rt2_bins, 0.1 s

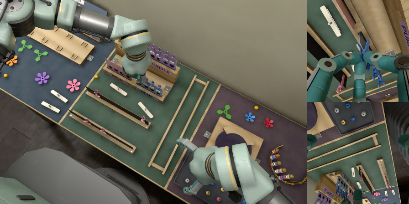R 365 -219 199, 6 17 -98, -62 78 9, 135, tips 0 -76 146, 65 37 147, -65 38 146. L 543 85 125, 0 -1 -100, 100 1 0, 3, tips 0 19 144, 6 1 144, -4 2 145. Base. Camera 224 -139 897, 32 16 -93, 51 -86 3

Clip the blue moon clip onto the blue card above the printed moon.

0 128 128 128 128 128 128 12 128 128 128 128 128 128 128 128 128 128 128 127 128 128 128 211 128 128 128 128 128 128 128 128 128 128 128 128
